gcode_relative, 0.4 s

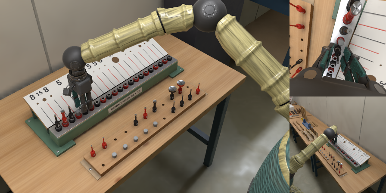R 891 -23 126, 0 1 -100, 97 -24 0, 30. Base. Camera 219 600 1043, 37 -61 -70, -85 -53 0

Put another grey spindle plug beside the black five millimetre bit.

G91 G1 X-3.2 Y1.3 Z64.7
